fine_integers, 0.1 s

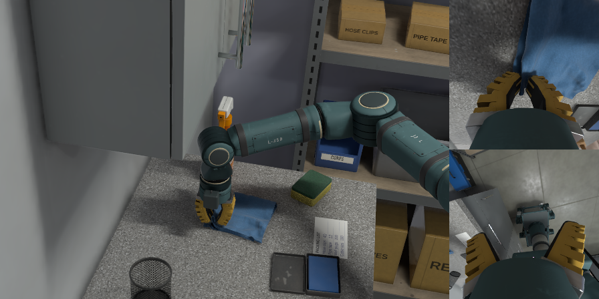R 459 75 248, 0 0 -100, 0 -100 0, 87. L 209 715 27, 0 -3 -100, 13 -99 3, 9. Camera -905 384 1058, 78 22 -59, 31 -95 5
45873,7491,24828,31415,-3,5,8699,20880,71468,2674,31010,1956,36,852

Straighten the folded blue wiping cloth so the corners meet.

45870,7490,24829,31415,-2,5,8699,20888,71479,2693,31017,1947,53,803
